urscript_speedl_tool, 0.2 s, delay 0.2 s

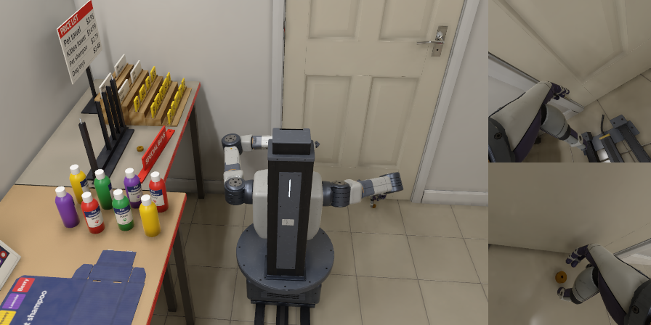R 724 1812 1954, 0 100 0, 59 0 81, 53, tips 15 13 124, 24 81 126, 6 82 125, -10 41 66, -21 39 59. L 247 1454 1899, 0 100 0, -7 0 -100, 96, tips 15 12 123, 21 -106 124, 4 -106 125, -13 -107 122, -28 -104 102. Base. Camera 1855, -1 61 79, 100 2 0

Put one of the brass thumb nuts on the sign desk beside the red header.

speedl(in_tool([0.000, -0.001, 0.056, -0.02, 0.00, 0.00]), a=5) # right
rq_move(157) # right
set_thumb([0.000, 0.014, 0.000]) # right
set_index([0.000, -0.026, 0.000]) # right
set_middle([0.000, -0.021, 0.000]) # right
set_ring([0.000, 0.000, 0.000]) # right
set_little([0.000, 0.000, 0.000]) # right
speedl(in_tool([0.000, 0.000, 0.000, 0.00, 0.00, 0.00]), a=5) # left
rq_move(0) # left
set_thumb([0.000, 0.000, 0.000]) # left
set_index([0.000, 0.000, 0.000]) # left
set_middle([0.000, 0.000, 0.000]) # left
set_ring([0.000, 0.000, 0.000]) # left
set_little([0.000, 0.000, 0.000]) # left
set_base([0.000, 0.000, 0.00])
